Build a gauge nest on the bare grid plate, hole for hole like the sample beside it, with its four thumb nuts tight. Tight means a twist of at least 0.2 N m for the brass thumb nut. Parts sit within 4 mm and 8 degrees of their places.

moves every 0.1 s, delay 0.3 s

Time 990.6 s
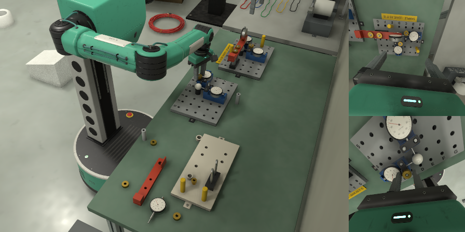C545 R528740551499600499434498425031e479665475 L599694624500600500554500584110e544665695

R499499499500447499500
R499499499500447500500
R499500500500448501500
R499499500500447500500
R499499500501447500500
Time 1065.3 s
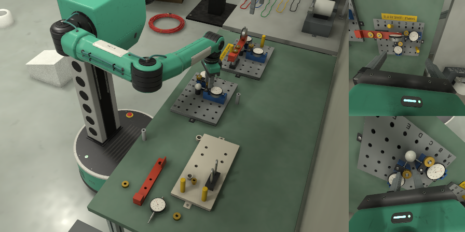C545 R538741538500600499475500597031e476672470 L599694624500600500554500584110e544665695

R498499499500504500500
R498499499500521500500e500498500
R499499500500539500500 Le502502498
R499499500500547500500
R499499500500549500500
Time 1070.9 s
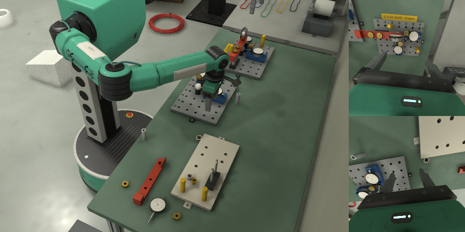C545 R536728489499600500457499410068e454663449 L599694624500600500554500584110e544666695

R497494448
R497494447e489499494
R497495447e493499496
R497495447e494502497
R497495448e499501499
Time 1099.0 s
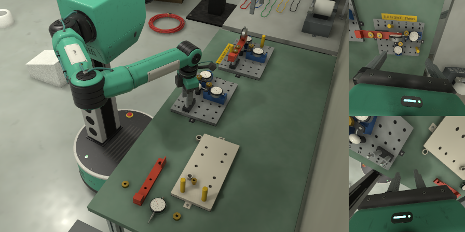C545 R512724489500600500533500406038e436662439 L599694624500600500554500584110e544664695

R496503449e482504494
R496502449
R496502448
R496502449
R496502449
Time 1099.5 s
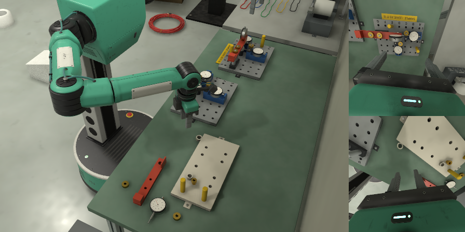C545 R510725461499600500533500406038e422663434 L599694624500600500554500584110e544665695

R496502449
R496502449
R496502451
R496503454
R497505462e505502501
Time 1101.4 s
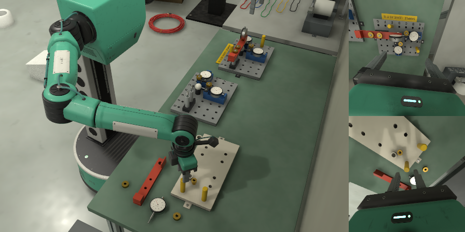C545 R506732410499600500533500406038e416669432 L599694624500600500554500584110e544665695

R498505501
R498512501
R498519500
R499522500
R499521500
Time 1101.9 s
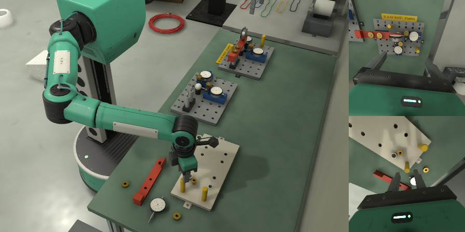C545 R506734410499600500533500406038e416669432 L599694624500600500554500584110e544665695

R499517500
R499512500
R499507500
hold
R499500501
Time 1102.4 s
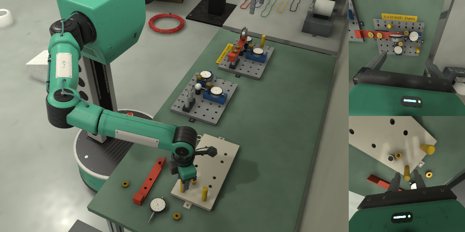C545 R506745410499600500533500406038e416674432 L599694624500600500554500584110e544665695

R499499501500500500470
hold
hold
hold
hold
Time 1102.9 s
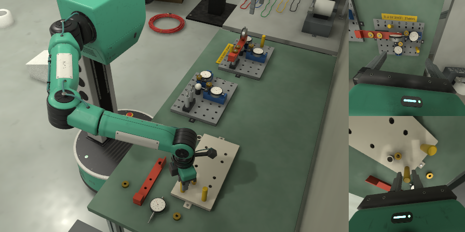C545 R506746410499600500533500406018e417675432 L599694624500600500554500584110e544665695

hold
R499494500
R499488501
R499482504
R499479510
R500478523
R501478536
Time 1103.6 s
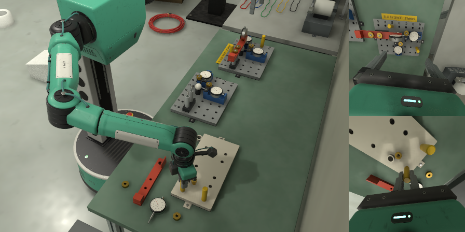C545 R506744410499600500533500406017e416674432 L599694624500600500554500584110e544665695

R501479544e499487501
R501482548e501490501
R501483550e503493501
R501483550e507492502
R501483549e510492503
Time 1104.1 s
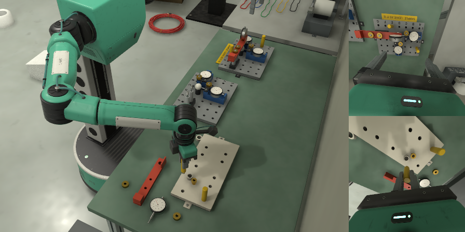C545 R507732425500600499533500406017e414668432 L599694624500600500554500584110e544666695

R501483549e513491504
R502483550
R501483550
R501483549
R501483549
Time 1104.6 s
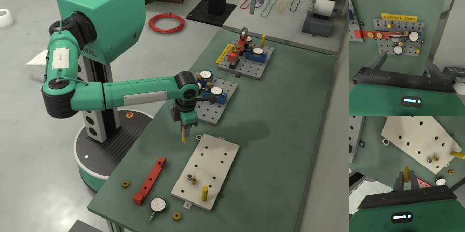C545 R509723452500600499533500406017e417663433 L599694624500600500554500584110e544665695

R501483549
R501482549
R501483549e527487513
R501484549e527486514
R501483549e528486516
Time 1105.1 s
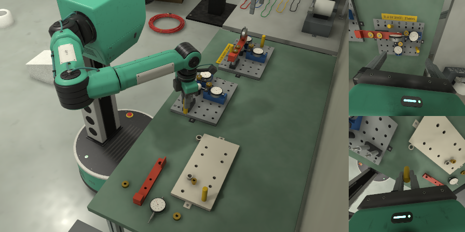C545 R510714479500600500533500406017e428658437 L599694624500600500554500584110e544665695

R500484549e529488518
R501489549e530489520
R501496549
R501509546
R500524542
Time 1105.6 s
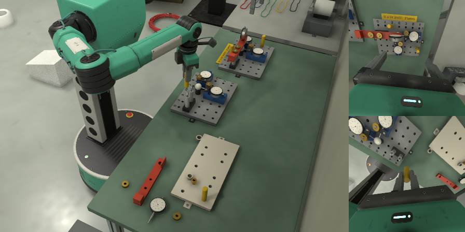C545 R512705507500600500533500406017e443650445 L599694624500600500554500584110e544665695

R500537531
R500544522
R499546513
R498545508
R498539504
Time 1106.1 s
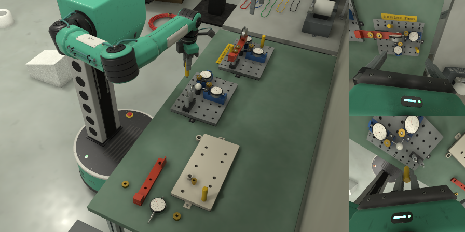C545 R513714531499600500533500406017e459652455 L599694624500600500554500584110e544665695

R499530502500500499500e505516502
R499521500e504509503
R499513500
R498506500
hold
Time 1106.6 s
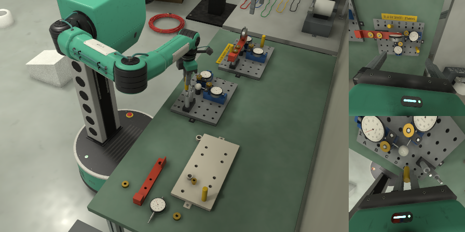C545 R514737535500600500533500406017e465664458 L599694624500600500554500584110e544665695

hold
hold
hold
hold
R499499499
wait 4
R498502499
R498504499
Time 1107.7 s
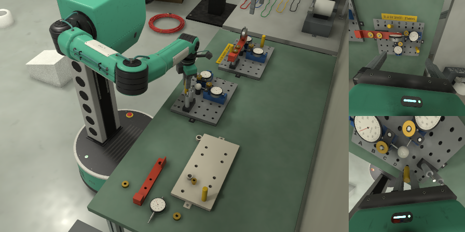C545 R514741535500600500533500406017e465665458 L599694624500600500554500584110e544665695

R499504499
R499504500
R499504500
R499504500
R498504500
R498503500
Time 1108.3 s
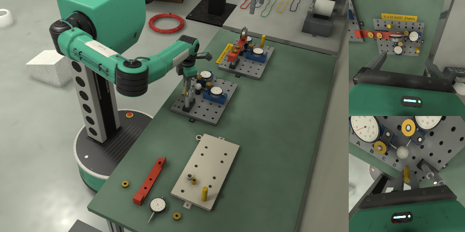C545 R513743535500600500533500406017e465667458 L599694624500600500554500584110e544665695

R499503500
R499502500
hold
hold
R499500500500500500511
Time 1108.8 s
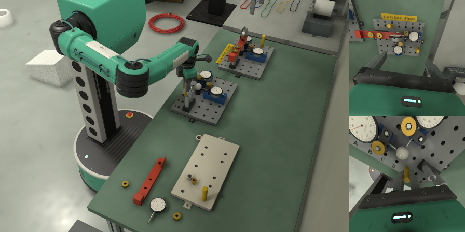C545 R513745535500600500533500406017e465668458 L599694624500600500554500584110e544665695

hold
hold
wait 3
R498491500
R498481499
R499469498
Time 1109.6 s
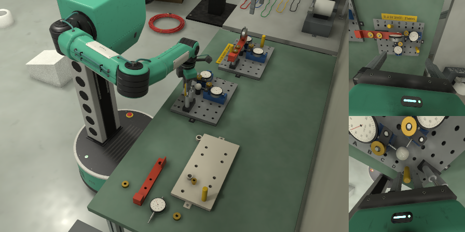C545 R514746535500600500533500406028e466668458 L599694624500600500554500584110e544665695

R499460494500500500510
R500458482
R501463468
R503473456
R503483450e470493479
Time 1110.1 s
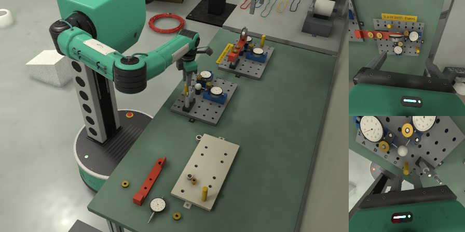C545 R514733534500600499533499406029e463662457 L599694624499600500554500584110e544665695

R504492447
R504497447
R504500446
R503501446
R503501447
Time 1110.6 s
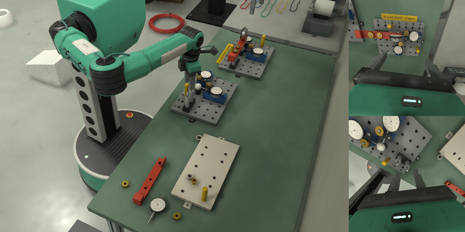C545 R516721510500600500533500406038e448656446 L599694624500600500554500584110e544665695

R504501446
R504501446e483503492
R504501446e486502494
R504501446e489505495
R503502447e492507496
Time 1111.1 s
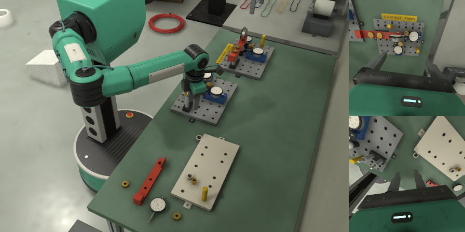C545 R518721480500600500533500406038e434660439 L599694624500600500554500584110e544665695

R504501447e496504498
R504501446e498504499
R504501446e501505500
R504501447e504506501
R504501447e510504503
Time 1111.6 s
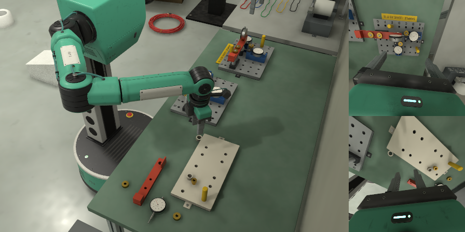C545 R520722450499600500533500406038e428662436 L599694624500600500554500584110e544665695

R504502447
R505503449
R504506452
R503511462
R502514472
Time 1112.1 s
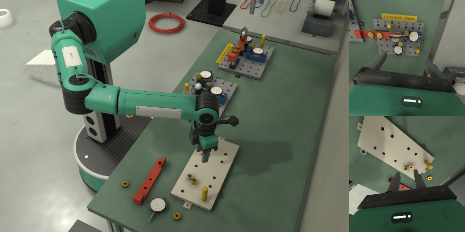C545 R522724420499600500533500406038e430664437 L599694624500600500554500584110e544665695

R501514484
R500512494
R500506499
hold
hold
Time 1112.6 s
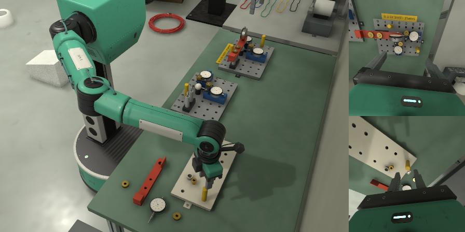C545 R524730401499600500533500406038e439669440 L599694624500600500554500584110e544665695

hold
hold
hold
R498505501
R498512501
R498519500
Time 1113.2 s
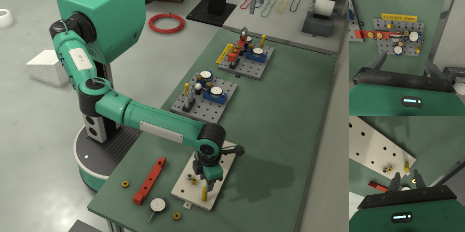C545 R524732401499600499533500406038e439670440 L599694624500600500554500584110e544665695

R498522500
R498521501
R499517501
R499512500
R499507500
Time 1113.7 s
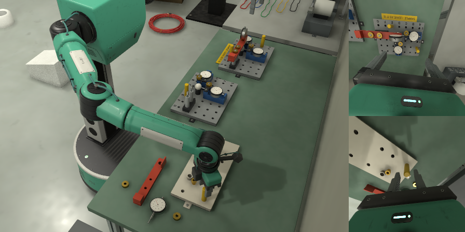C545 R524741401499600499533500406038e439674440 L599694624500600500554500584110e544665695

R499502500
hold
R498499501500500500470
hold
hold
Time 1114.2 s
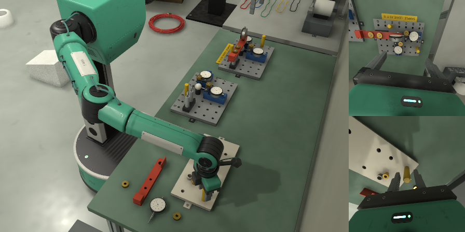C545 R524746401499600499533500406038e440677440 L599694624500600500554500584110e544665695

R499499500
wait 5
R498499501
hold
hold
hold
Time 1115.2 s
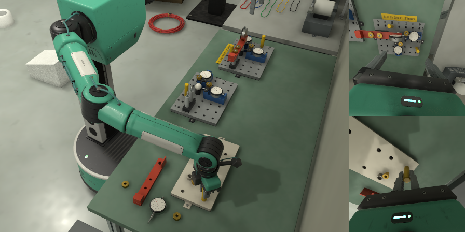C545 R524746401499600499533500406017e440677440 L599694624500600500554500584110e544665695

R499494500
R499488501
R499482505
R500480512
R504483525
R507486538
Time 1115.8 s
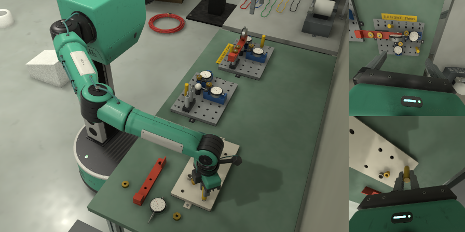C545 R524743401499600499533500406017e439676440 L599694624500600500554500584110e544665695

R508489547501500500500
R508491550e503491502
R509493551
R509493551
R509493551
